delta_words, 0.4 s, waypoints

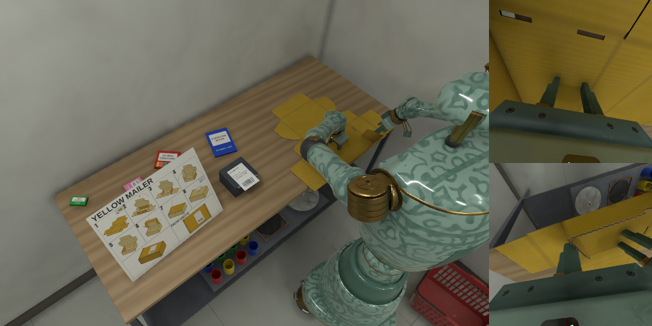R 609 1189 1059, -32 93 18, -77 -14 -63, 0. L 427 1240 1029, 25 95 21, -63 0 77, 40. Base. Camera 2057, 1 80 60, 100 -1 0

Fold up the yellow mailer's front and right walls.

R left 22 down 9 near 40 tipaway 0 L right 2 down 7 near 2 tipaway 0 open 1 B500500500
